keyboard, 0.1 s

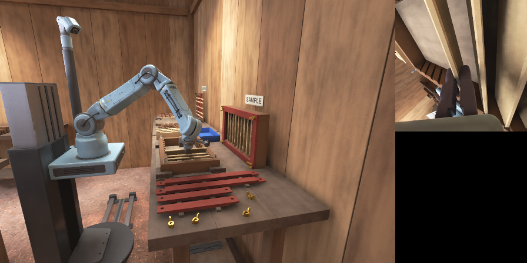R -57 316 907, -14 77 62, 17 64 -75, 6. Base. Camera 391, 0 23 97, 100 0 0

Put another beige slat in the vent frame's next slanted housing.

> a1 f6 w5 x6
